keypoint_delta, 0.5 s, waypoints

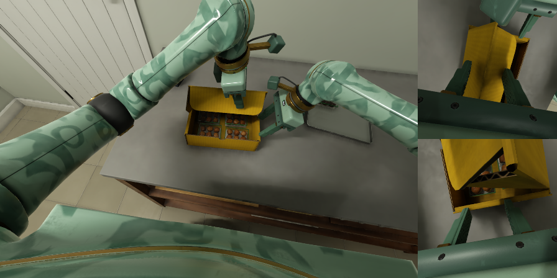R 171 452 305, -43 90 5, 9 -1 100, 55. L 85 348 333, 28 95 15, -10 18 -98, 51. Base. Head 8 61. Camera 534, 0 87 49, 100 0 0

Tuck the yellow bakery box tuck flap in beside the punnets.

R499508502503500492504502501 L496564455502503538502476540 B500500500
